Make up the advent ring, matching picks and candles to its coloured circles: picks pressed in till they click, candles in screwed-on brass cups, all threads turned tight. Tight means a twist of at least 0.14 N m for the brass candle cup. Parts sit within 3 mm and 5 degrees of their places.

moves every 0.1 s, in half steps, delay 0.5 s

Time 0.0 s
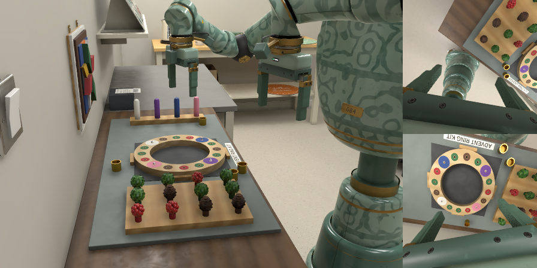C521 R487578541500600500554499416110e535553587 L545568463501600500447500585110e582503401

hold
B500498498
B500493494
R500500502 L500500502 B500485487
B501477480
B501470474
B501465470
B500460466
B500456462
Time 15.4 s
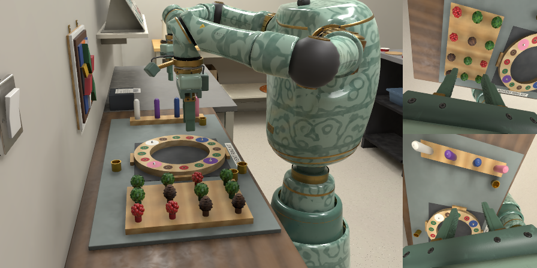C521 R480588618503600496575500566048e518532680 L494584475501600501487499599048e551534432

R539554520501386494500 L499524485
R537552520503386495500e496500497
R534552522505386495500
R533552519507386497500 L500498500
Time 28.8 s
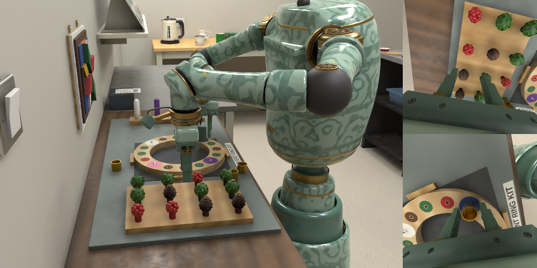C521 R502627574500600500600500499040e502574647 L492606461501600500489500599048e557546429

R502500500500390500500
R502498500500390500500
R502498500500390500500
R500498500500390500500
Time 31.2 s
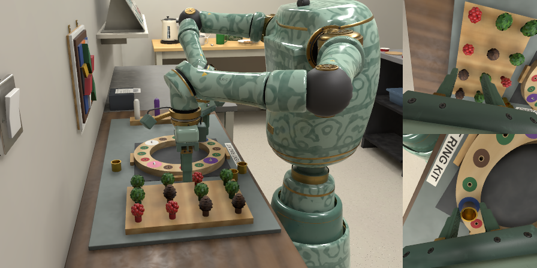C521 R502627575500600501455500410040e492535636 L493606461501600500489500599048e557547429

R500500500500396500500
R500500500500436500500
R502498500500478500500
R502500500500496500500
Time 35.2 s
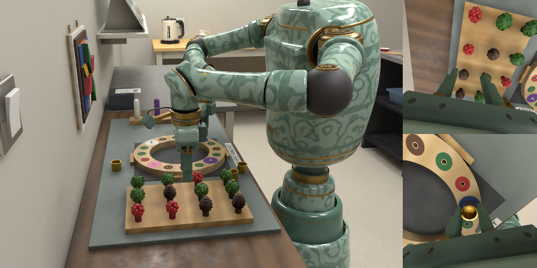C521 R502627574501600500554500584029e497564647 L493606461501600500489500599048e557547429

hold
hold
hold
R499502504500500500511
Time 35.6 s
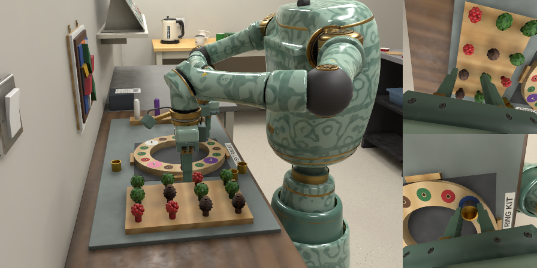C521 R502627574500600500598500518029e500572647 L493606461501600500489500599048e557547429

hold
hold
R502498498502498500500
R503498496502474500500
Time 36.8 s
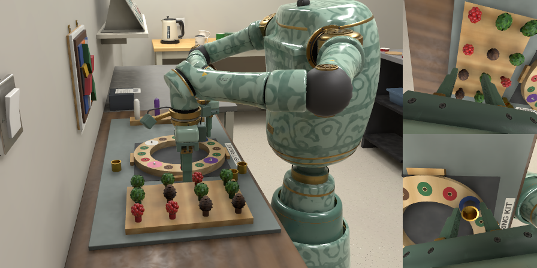C521 R502627574500600500587500549040e500571647 L492606461501600500489500599048e557547429

R500498500500390500500
R500498500498390500500
R500498502498390500500
R500498502500390500500
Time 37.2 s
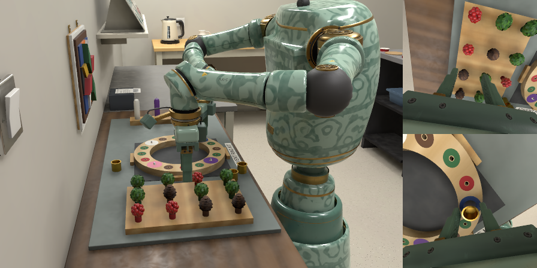C521 R502627574500600500523500597040e496562646 L492606461501600500489500599048e557547429

R500498500500390500500
R500500500500390500500
R500500500500390500500
R500498500500390500500
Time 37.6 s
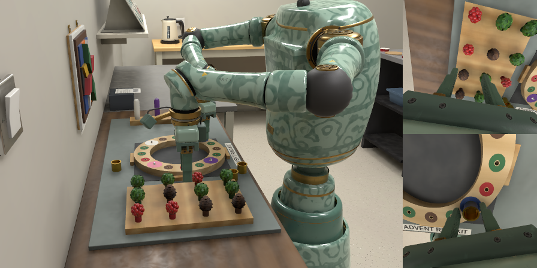C521 R502627574500600500444500583040e494554644 L492606461501600500489500599048e557547429

R500498498500390500500
R500498498500390500500
R500500500500390500500
R500500500500390500500e498464481
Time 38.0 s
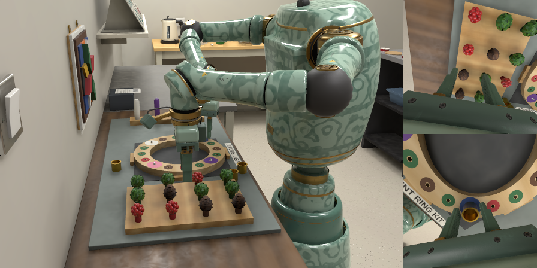C521 R502627575500600500401500515040e493547642 L493606461501600500489500599048e557547429

R500498500500390500500
R502498500500390500500
R502498500500390500500
R502498500500390500500
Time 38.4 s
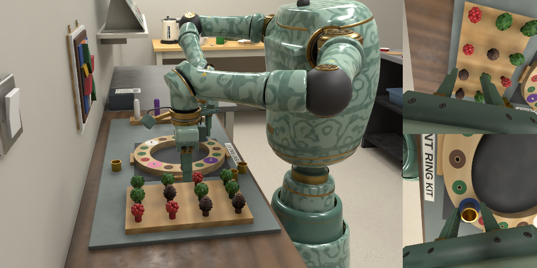C521 R502627574500600500422500437040e492540639 L493606461501600500489500599048e557547429

R500500500500390500500
R500500498500390500500
R500498500500390500500
R502498500500414500500
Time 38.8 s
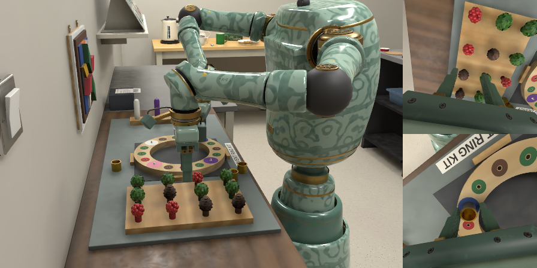C521 R502627575500600500493500400040e491533635 L493606461501600500489500599048e557547429

R502498500500458500500
hold
hold
R502500500500500500460
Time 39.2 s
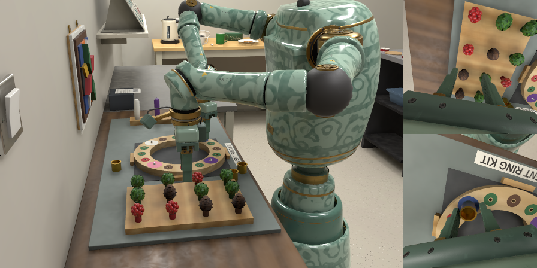C521 R502627574500600500569500428040e492527630 L493606461501600500489500599048e557547429

hold
R502500500
hold
R502500500500508500500
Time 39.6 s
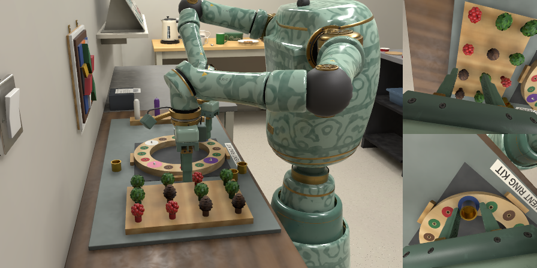C521 R502627574500600500587500450040e492524628 L493606461501600500489500599048e557547429

R500500502500548500500
R497500504500590500500
R497500504500608500500
R497500504500610500500
R497500504500610500500
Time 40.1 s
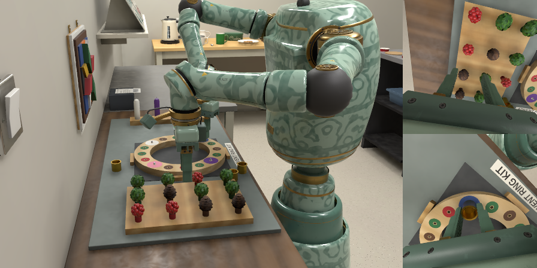C521 R502627574500600500587500451029e492524628 L492606461501600500489500599048e557547429

R499500504500610500500
R499500504500612498500
R500500502500612498500
R502500502500610500500
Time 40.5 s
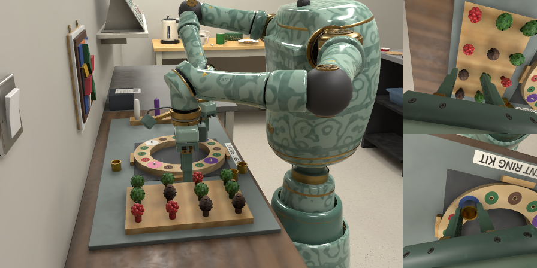C521 R501627575500600500548500412029e492528632 L493606461501600500489500599048e557547429

R502500502500610500500
R502500502500610498500
R502500502500610500500e503526513
R502500502500612500500
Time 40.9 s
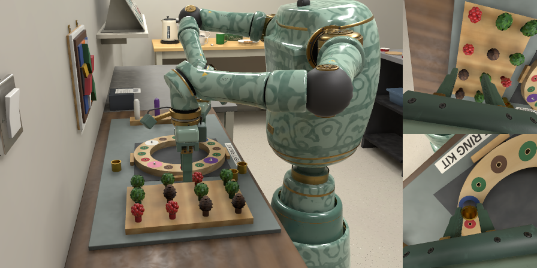C521 R501627575500600500468500405029e492534636 L493606461501600500489500599048e557547429

R502500502500612500500
R502500500500610500500
R502500500500610500500
R502500500500610500500
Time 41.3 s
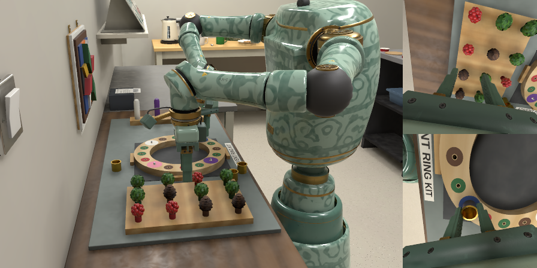C521 R501627576500600500409500459029e492541640 L493606461501600500489500599048e557547429

R502500500500610500500
R502500500500610500500
R500500500500610500500
R500500500500610500500
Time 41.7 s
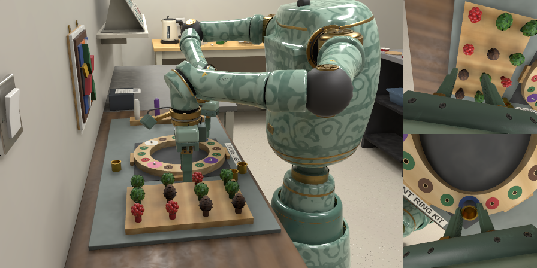C521 R502627575500600500408500540029e493548643 L493606461501600500489500599048e557547429

R500500500500610500500
R500500500500612500500
R500500500500612500500
R498500502500610500500e511530504
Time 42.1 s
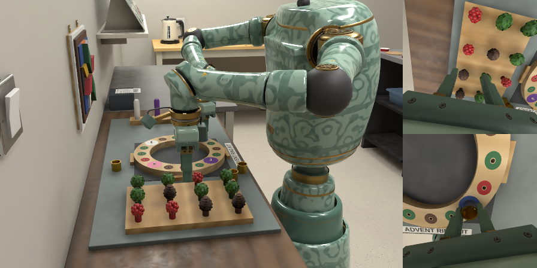C521 R502627575500600500467500594029e495555645 L493606461501600500489500599048e557547429

R498500502500610500500
R498500502500610500500
R497500504500604500500
R500500502500566500500
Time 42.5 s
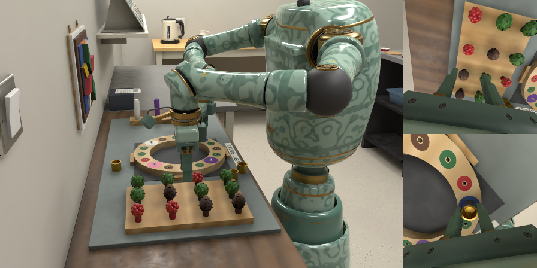C521 R502627575500600500547500588029e497564647 L493606461501600500489500599048e557547429

R500500500500524500500
R500500498500504500500
hold
R500500498500500500520
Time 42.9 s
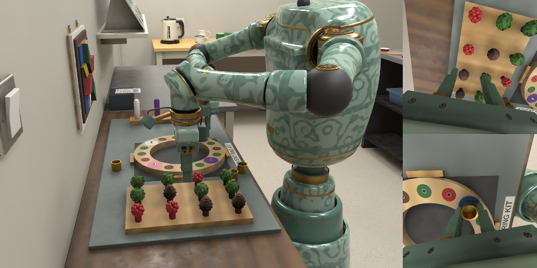C521 R502627574500600500597500526029e500571647 L493606461501600500489500599048e557547429

hold
hold
hold
R502496500500496500500
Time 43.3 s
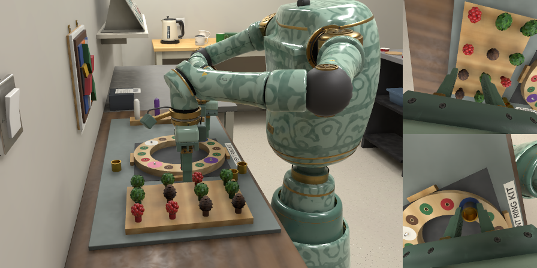C521 R502627575500600500600500497029e501573648 L493606461501600500489500599048e557547429

R502476498500474500500
R504454493500446500500
R519456467500420500500
R537470440500402500500
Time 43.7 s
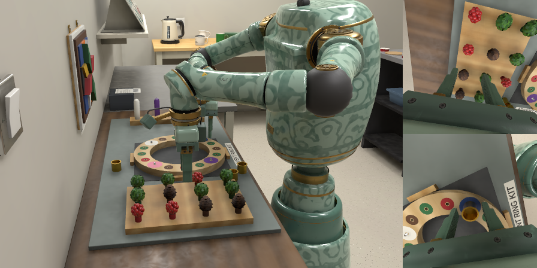C521 R501627575500600500600500497049e501574647 L492606461501600500489500599048e557547429

R547484424500394500500
R550494419498394500500
R550500419498394498500
R550502419500394500500
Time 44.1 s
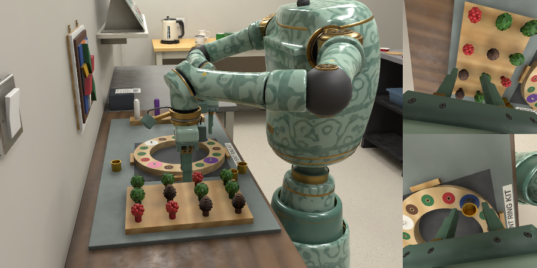C521 R502622574500600500599500517049e499569647 L492606461501600500489500599048e557547429

R550502419500396500500
R550504419498396500500
R549504421498394500500
R549506421498394500500
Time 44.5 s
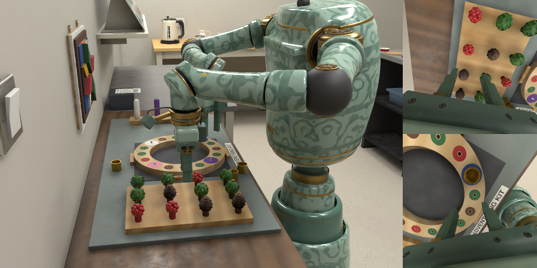C521 R511619559500600500560500580049e493562630 L493606461501600500489500599048e557547429

R547510424498394500500
R540514435498402498500
R522522462498438500500
R507526487498478500500
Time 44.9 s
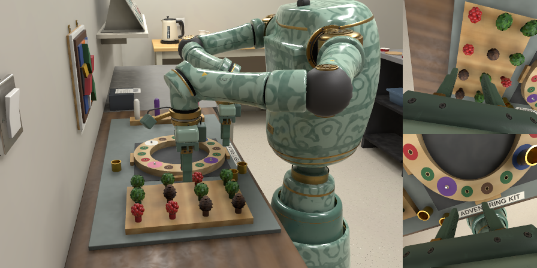C521 R521620542500600501485499599049e492557607 L493606461501600500489500599048e557547429

R500518500
R500506502
hold
hold
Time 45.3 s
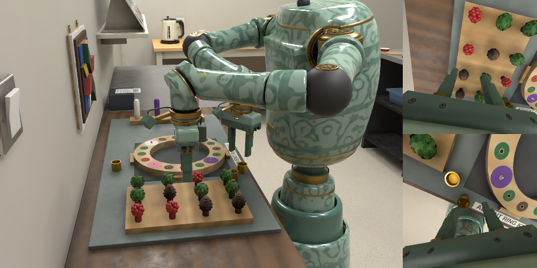C521 R531622526500600501420499560049e498552588 L493606461501600500489500599048e557547429

R502516500
R502534500500502500500
R502536502
R502528502
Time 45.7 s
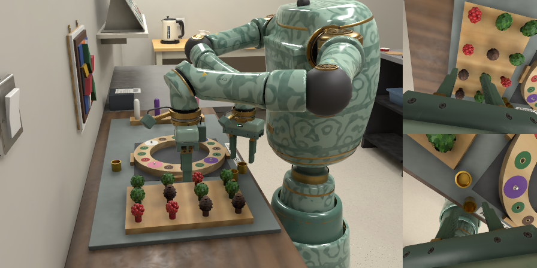C521 R532626524500600501414500551049e499554586 L493606461501600500489500599048e557547429

R502516500
hold
hold
hold
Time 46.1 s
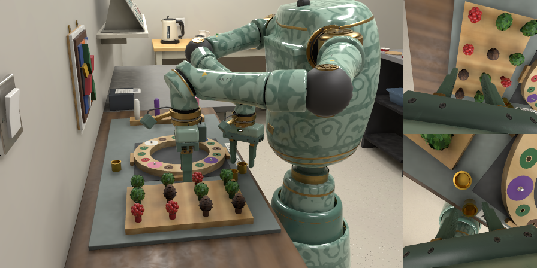C521 R532631524500600501415500552049e499556586 L493606461501600500489500599048e557547429

hold
R500498502500500500460
R500498502500500500460
R500500500500500500460
R502500500500500500490
R502496500500500500490
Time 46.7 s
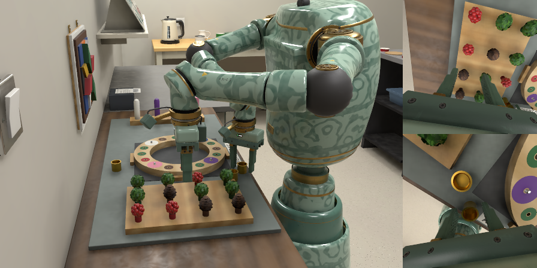C521 R532633524500600500415500552049e500559586 L493606461501600500489500599048e557547429

R500476500500500500490
R495454503500494500500
R467452520500466500500
R437462538500436500500
R420476549500422500500
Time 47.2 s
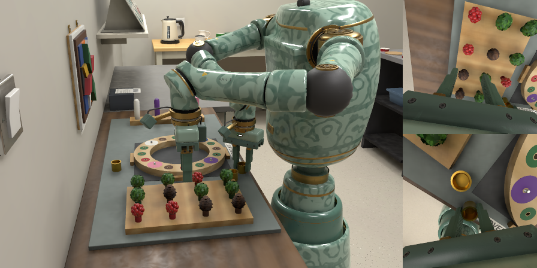C521 R532633524500600501415500552028e500558586 L493606461501600500489500599048e557547429

R416484552500418500500
R416488552500418500500
R415490554500418500500
R413492553500418500500
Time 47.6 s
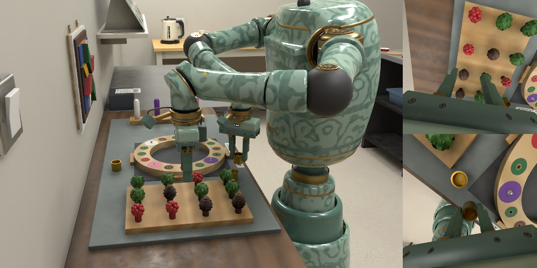C521 R527625527500600500407500537028e497552589 L493606461501600500489500599048e557547429

R414492551500418500500
R416492552500418502500
R416492552500418502500
R413494553500418500500
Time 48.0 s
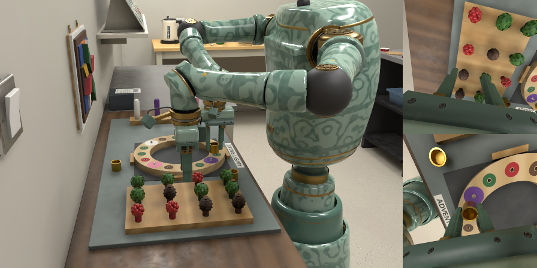C521 R509622538500600500403500477028e492542602 L493606461501600500489500599048e557547429

R413494553500418500500
R416496552500418502500
R416496552500416502500
R420500549502416502500
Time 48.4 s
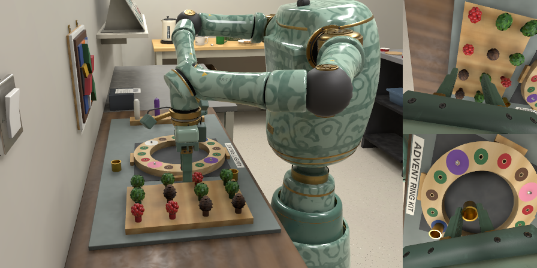C521 R490621549500600500434500425028e490536614 L493606461501600500489500599048e557547429

R432504543502424500500
R460516524500452500500
R486524509
R500518500500496502500
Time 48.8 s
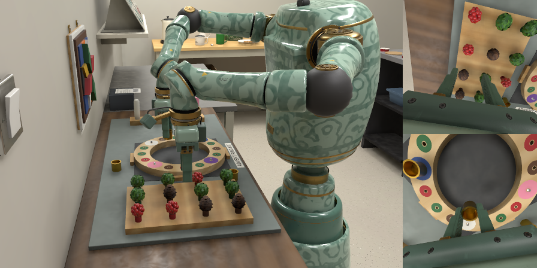C521 R472620560501600500488500401028e490534623 L492606461501600500489500599048e557547429

hold
hold
R502498500
hold
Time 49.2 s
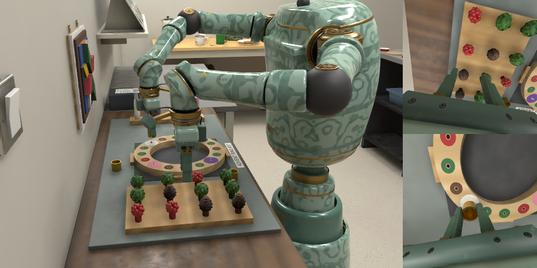C521 R459622568501600500532500405028e490535625 L492606461501600500489500599048e557547429

hold
hold
R502496500
hold
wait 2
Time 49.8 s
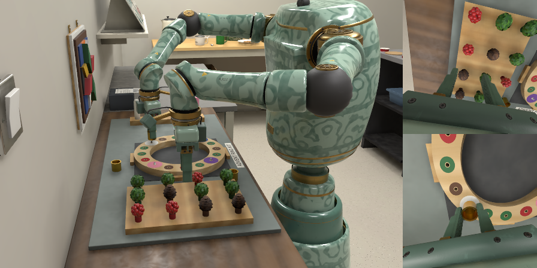C521 R459624568500600500533500405028e490537625 L492606461501600500489500599048e557547429

R498506500
R496512501502502500500
R498514502
R500514500500508500500
R502508500500548500500
R502502500500592500500
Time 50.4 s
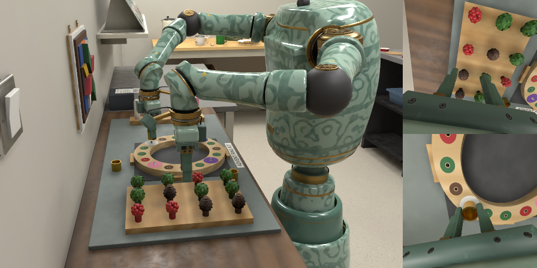C521 R459624568500600500533500405028e490536625 L492606461501600500489500599048e557547429

R502502500500614500500
R502502500500618500500
R502502500500618500500
R502502500500618500500
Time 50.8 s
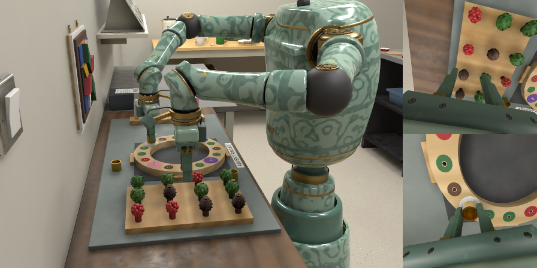C521 R459627568500600501525501403028e490539624 L493606461501600500489500599048e557547429

R502502500500618500500
R502502500500618500500
R502502500500620500500
R502502500500620500500
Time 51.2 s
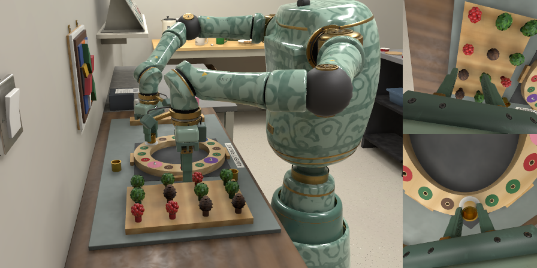C521 R459627568500600500446500416028e490540625 L493606461501600500489500599048e557547429

R502502500500618500500
R502502500500618500500
R502502500500618500500
R502502500500618500500
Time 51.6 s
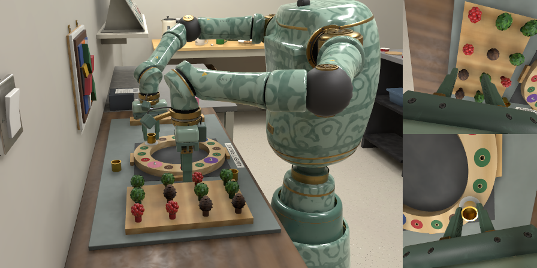C521 R459627568500600500401500488028e490541626 L493606461501600500489500599048e557547429

R502502500500618500500
R500502500500618500500
R500502500500618500500
R500502500500620500500
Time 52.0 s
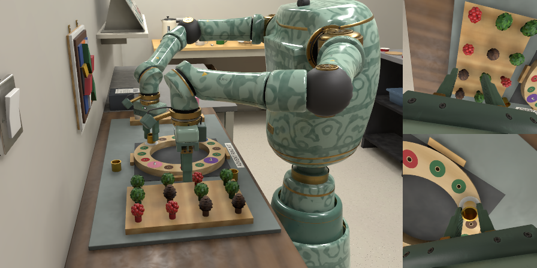C521 R459627568500600500427500569028e490543627 L493606461501600500489500599048e557547429

R500502500500620500500
R500500500500618500500
R500500500500618500500
R500500500500618500500
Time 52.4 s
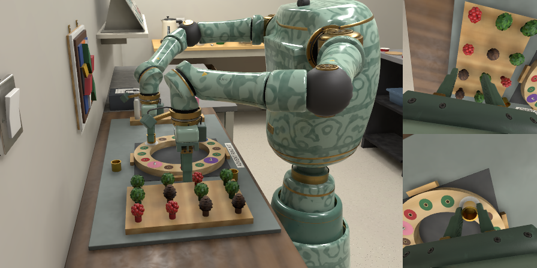C521 R459627567500600500506500600028e490546628 L493606461501600500489500599048e557547429

R500500502500618500500
R500500502500610500500
R502500502500570500500
hold
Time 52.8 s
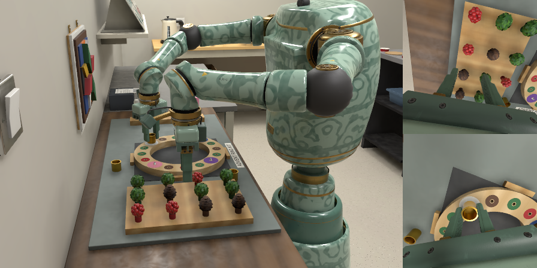C521 R459627567500600501581500559028e490549629 L493606461501600500489500599048e557547429

R502500500500504500500
hold
hold
R502502502500500500512
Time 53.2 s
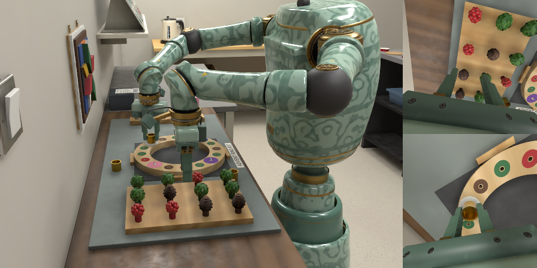C521 R459627567500600500598500482028e491553630 L493606461501600500489500599048e557547429

hold
R500500500
hold
R500498500500492500500
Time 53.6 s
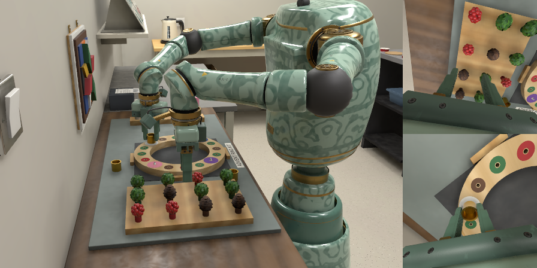C521 R459627567500600500597500477028e491553630 L492606461501600500489500599048e557547429

R502498500500454500500
R502496498500412500500
R502496498500392500500
R500498498498388500500
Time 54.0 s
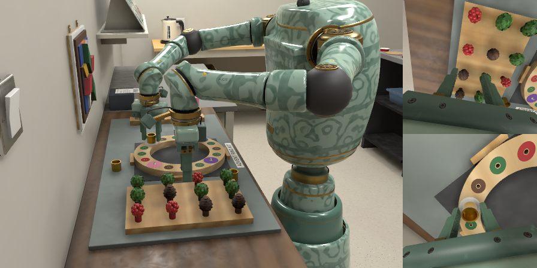C521 R459627567500600500597500477040e491554630 L492606461501600500489500599048e557547429

R502500500500388500500
R502500500500388500500
R502498500500388500500
R500498500500388500500
